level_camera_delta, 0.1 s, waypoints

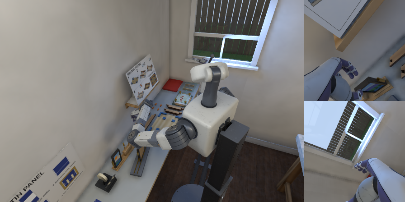R 349 607 1326, -53 -5 85, 80 31 52, 96, tips 15 -12 123, 21 106 124, 4 106 125, -13 107 122, -28 104 102. L -190 1012 1056, -10 98 -18, 88 0 -47, 36, tips 15 -22 124, 24 -72 125, 7 -72 125, -10 -40 66, -21 -39 59. Base. Camera 1245, -4 61 79, 100 6 0

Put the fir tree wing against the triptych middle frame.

R500501501 L488520494500500500501t500500500i500500500m499501500r500500500l500500500 B500500500
